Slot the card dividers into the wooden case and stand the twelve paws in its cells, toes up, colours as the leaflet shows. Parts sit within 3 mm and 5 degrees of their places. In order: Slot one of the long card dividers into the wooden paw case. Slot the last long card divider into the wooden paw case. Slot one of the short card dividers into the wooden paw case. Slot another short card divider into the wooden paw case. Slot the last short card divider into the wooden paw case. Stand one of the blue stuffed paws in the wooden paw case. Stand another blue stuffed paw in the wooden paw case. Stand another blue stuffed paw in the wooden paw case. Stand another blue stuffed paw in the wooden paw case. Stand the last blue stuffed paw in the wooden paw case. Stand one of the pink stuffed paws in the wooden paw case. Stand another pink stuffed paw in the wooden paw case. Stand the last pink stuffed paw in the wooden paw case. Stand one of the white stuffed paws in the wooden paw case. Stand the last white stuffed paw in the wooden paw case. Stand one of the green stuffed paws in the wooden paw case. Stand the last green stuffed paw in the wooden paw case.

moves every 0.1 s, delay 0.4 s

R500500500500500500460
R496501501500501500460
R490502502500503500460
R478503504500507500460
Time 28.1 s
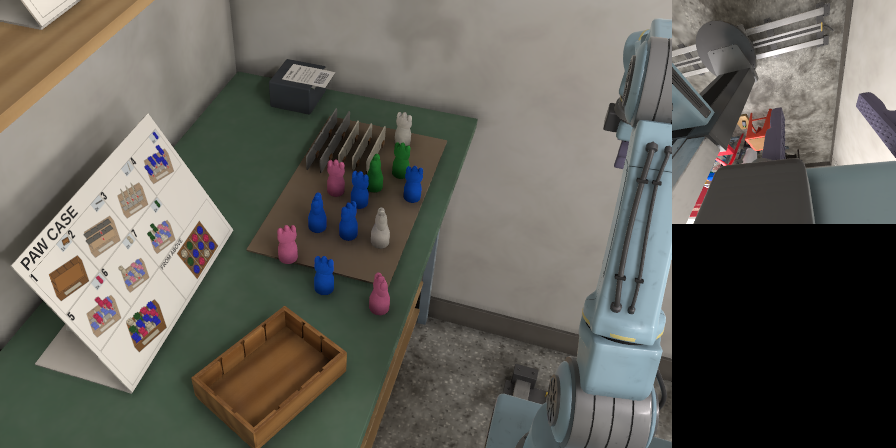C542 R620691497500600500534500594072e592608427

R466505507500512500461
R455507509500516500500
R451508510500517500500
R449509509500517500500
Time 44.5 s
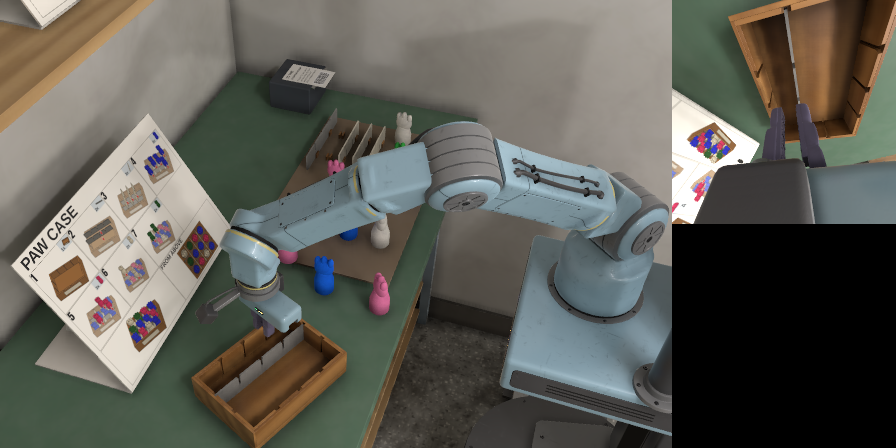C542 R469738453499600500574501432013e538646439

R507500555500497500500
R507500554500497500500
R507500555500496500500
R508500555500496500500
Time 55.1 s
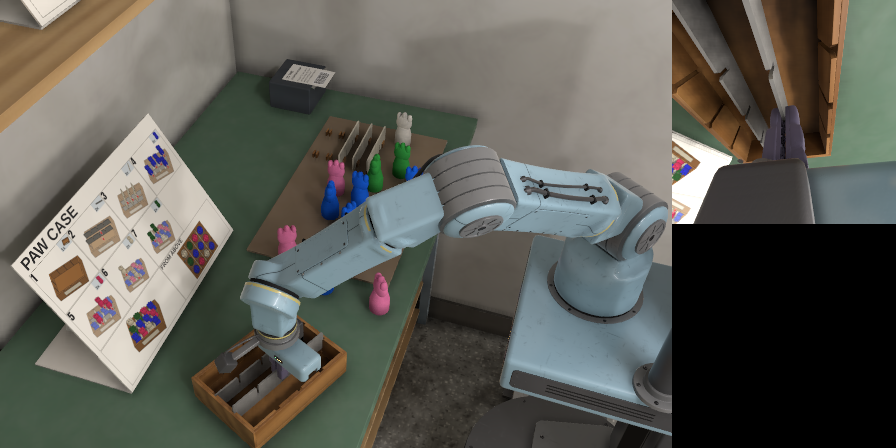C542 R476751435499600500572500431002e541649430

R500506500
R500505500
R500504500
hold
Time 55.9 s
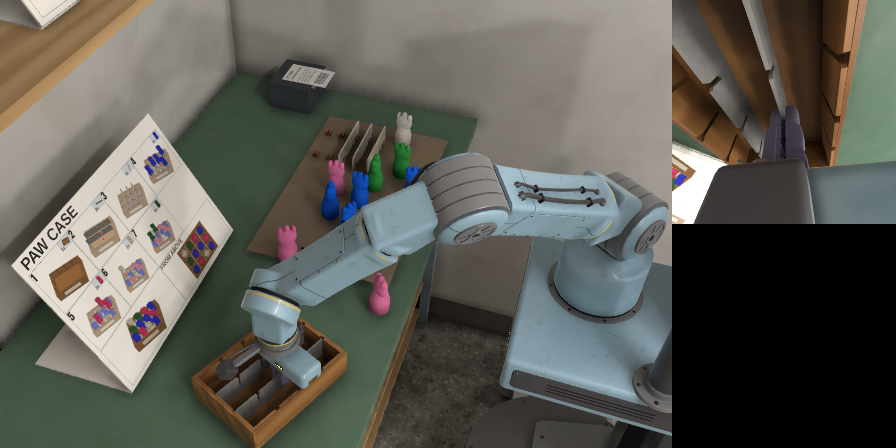C542 R476755436499600500572500431002e539652430

hold
R500499500
R499498501
R498495501
R499491501
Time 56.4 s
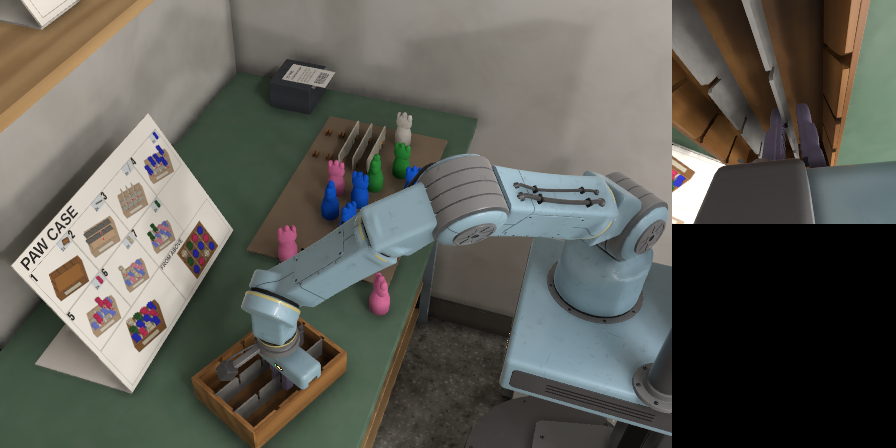C542 R476756436499600500572500431013e539652430

R500482502
R501469505
R503462513500499500500
R508463526500498500500
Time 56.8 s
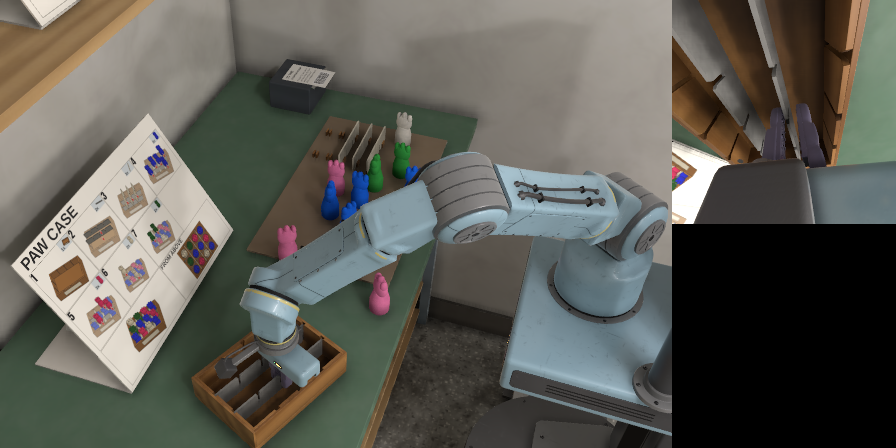C542 R476754436499600500572500431013e539652430

R511472539500497500500
R512486546500497500500
R513496550500497500500
R514499552500496500500
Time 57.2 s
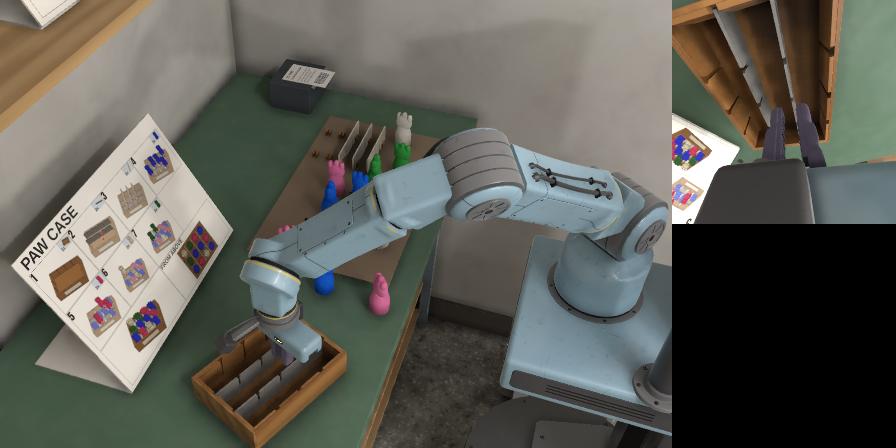C542 R476743439499600500573501431013e543644432

R515499552500496499500
R514500550500496499500
R514500551500496500500
R514500552500497500500
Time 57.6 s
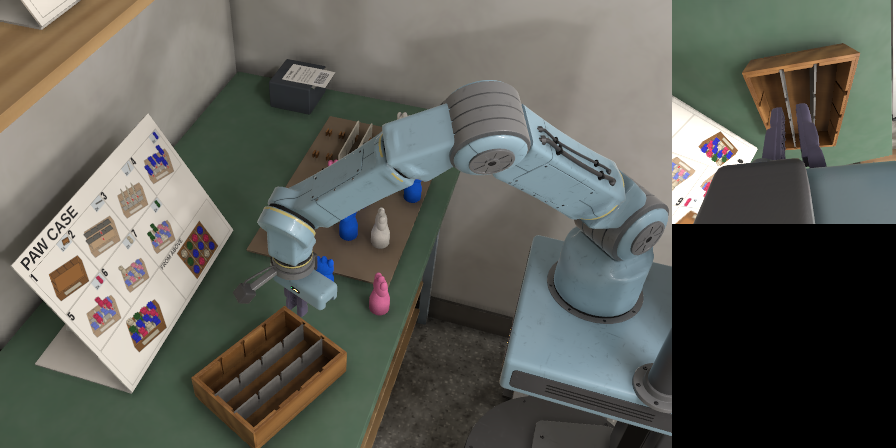C542 R483735460499600499576501435013e546634443

R514500552501497500500
R514500551501496500500
R515500551500496500500
R514500552500496500500
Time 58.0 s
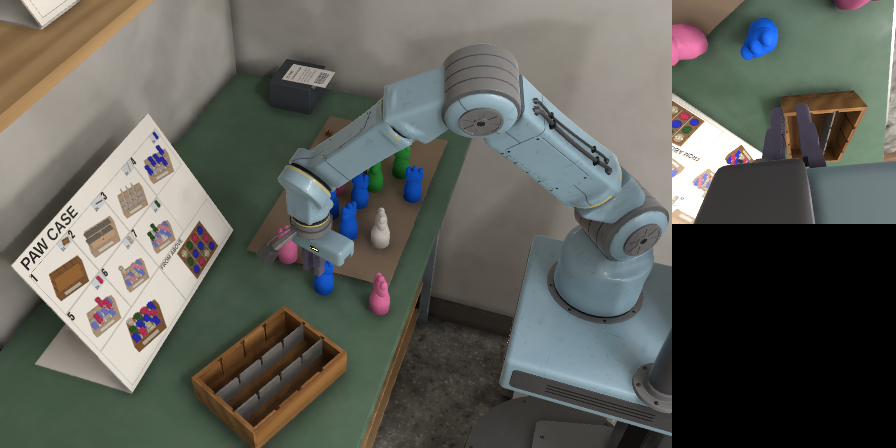C542 R490735483499600499580500440013e546629457

R514500552500497499500
R514500550500497499500
R514500551500496500500
R514500552500496500500
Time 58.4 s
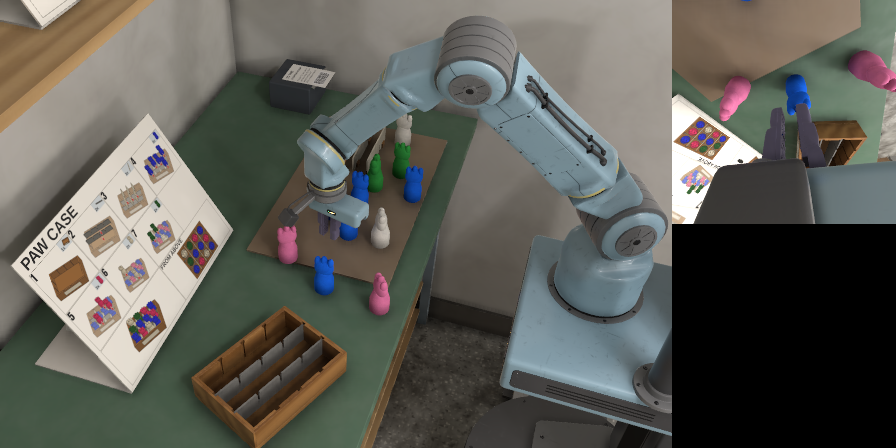C542 R497735505499600499583501445013e546627471

R515500552501496500500
R514500550501496500500
R514500551500497500500
R514500551500497500500
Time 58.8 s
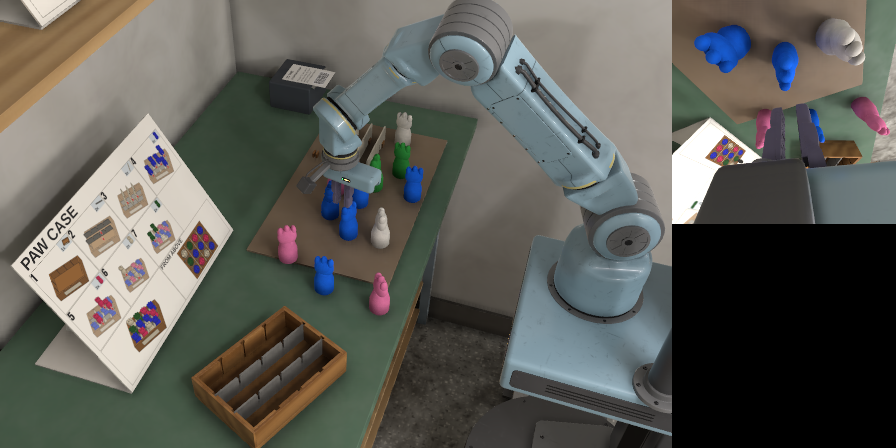C542 R503735527499600499587500450013e546627485

R514500551500496500500
R514500550500496500500
R514500550501497500500
R514500551501497500500
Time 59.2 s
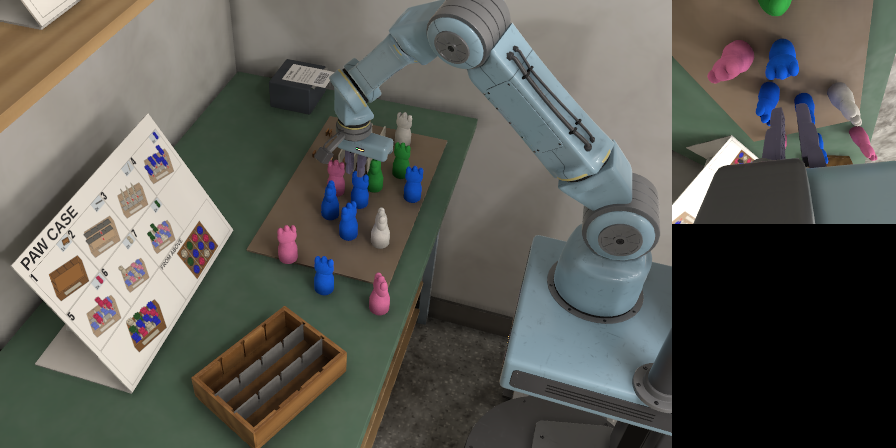C542 R510735550499600499589500455013e548629500

R514501551500496500500
R514505550500496500500
R513512545500497500500
R509523531500498500500
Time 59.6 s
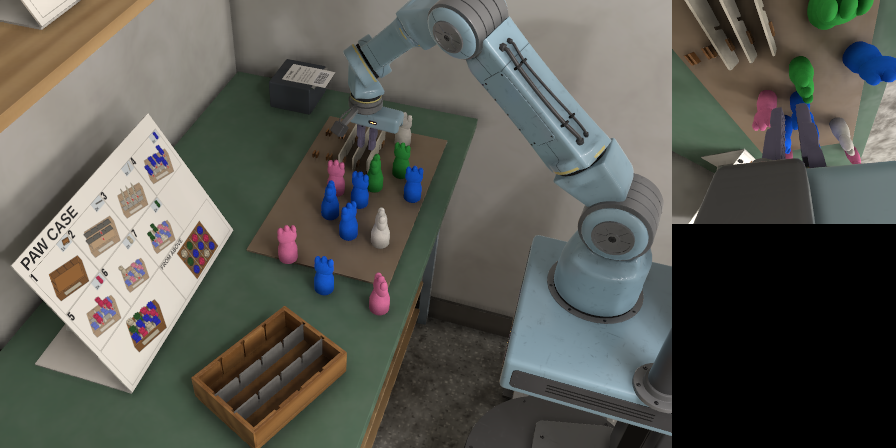C542 R517735572500600500592500460013e550633514

R505528519
R502523509
R500513502
R500506499
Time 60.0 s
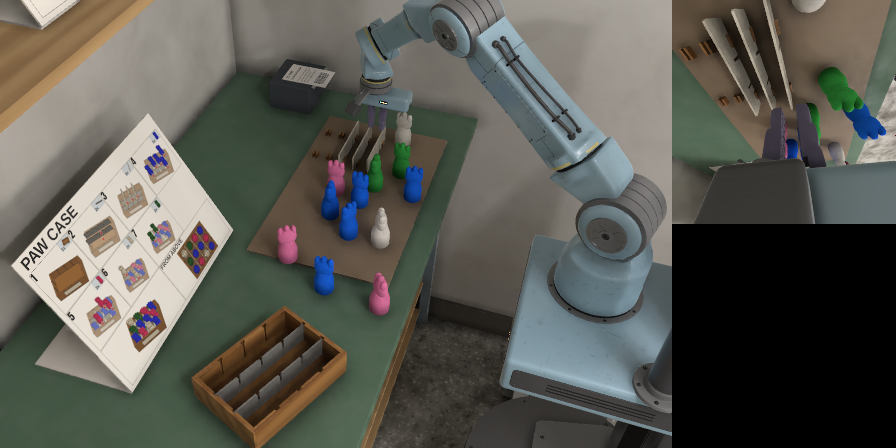C542 R523739592500600499594500465013e553641529

hold
hold
hold
hold
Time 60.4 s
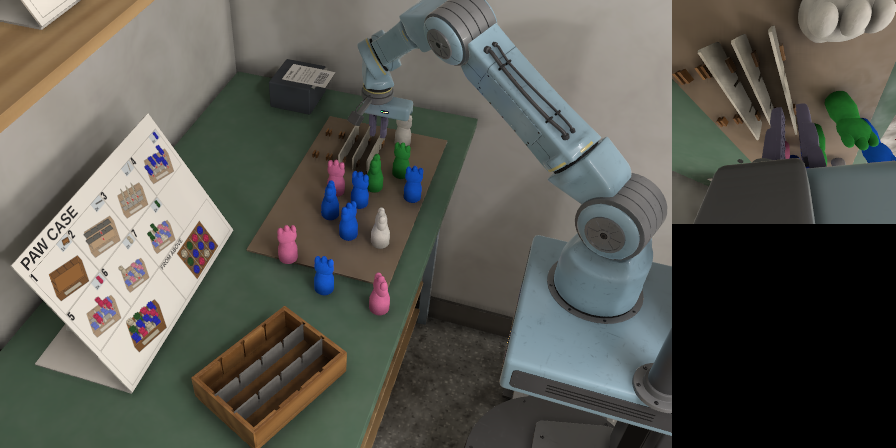C542 R524747595500600499594500465013e552648535

R500505500501499500500
R500511501
R500518500
R501520500
R502515499
R502507499
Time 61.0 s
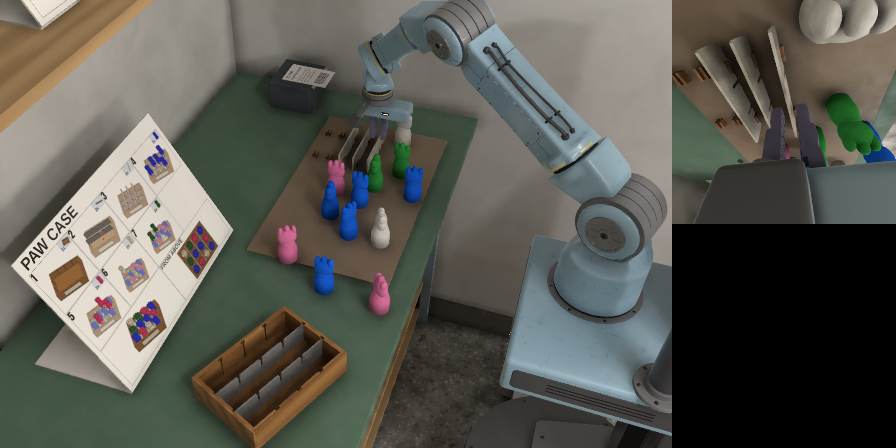C542 R524748595500600500594500466013e552649535

hold
hold
R500500500500500500487
hold
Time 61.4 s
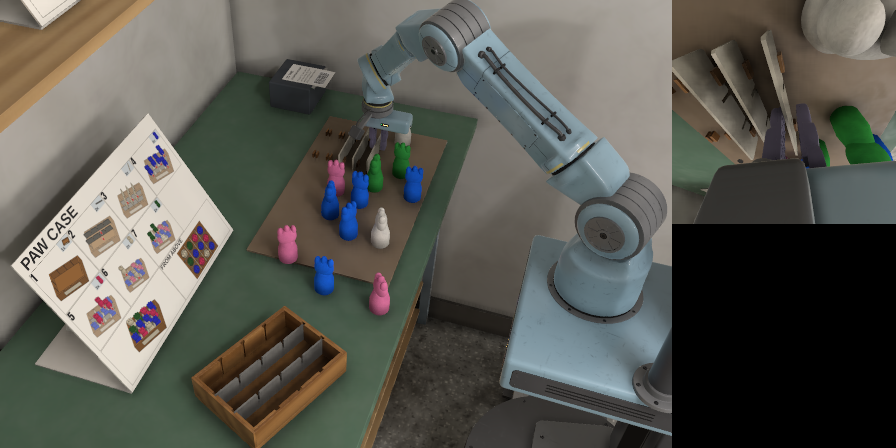C542 R525756595500600500594500466013e550653537

hold
hold
hold
hold
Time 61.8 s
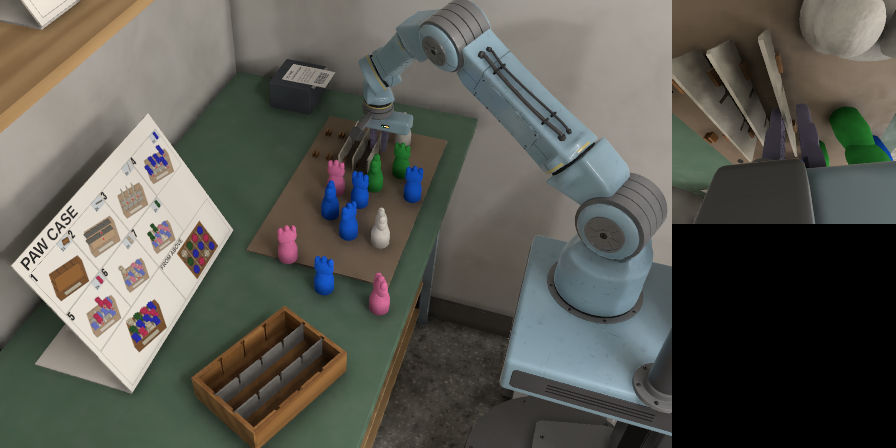C542 R525756595500600500594500466011e550653537

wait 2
R500493500
R500485500
R500471499
R499461496500499500500
